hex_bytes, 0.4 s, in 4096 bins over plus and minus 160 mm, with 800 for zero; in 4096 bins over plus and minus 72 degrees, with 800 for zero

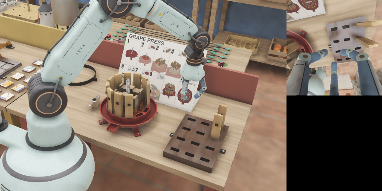R 200 744 1063, -1 100 1, 40 1 -92, 38, tips 0 -27 147, 23 13 146, -23 13 147. Base. Camera 946, 1 58 82, 100 -2 0

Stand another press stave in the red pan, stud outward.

ADCC018AE7FC805C02BC4800800800800800800800800800800800800
